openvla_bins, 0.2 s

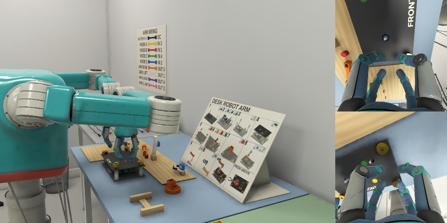R -147 158 1132, 1 98 19, -65 14 -74, 35, tips 0 -24 123, 24 0 123, 0 24 123, -24 0 123. L -219 130 1284, 1 98 19, -44 17 -88, 35, tips 0 24 123, 25 0 123, 0 -24 123, -24 0 123. Base. Camera 450, -1 -98 -19

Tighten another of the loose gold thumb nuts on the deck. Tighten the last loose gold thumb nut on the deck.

110 130 121 128 102 123 71 128 128 128 128 128 128 128 128 128 128 128 128 143 126 134 128 97 123 72 128 128 128 128 128 128 128 128 128 128 128 128 128 128 128
